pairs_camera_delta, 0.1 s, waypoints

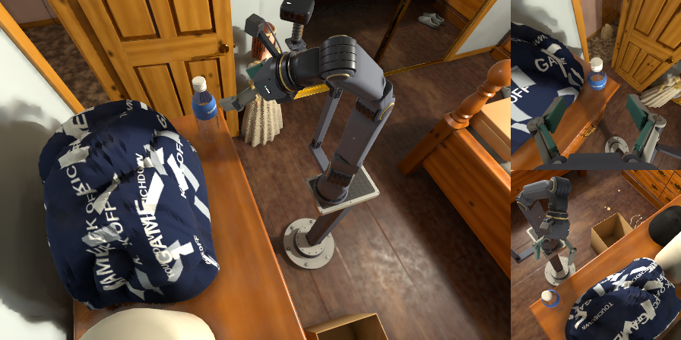R -39 -170 548, -70 -3 71, 48 -76 44, 96. Camera 1920, 1 -49 -87

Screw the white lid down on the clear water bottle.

done
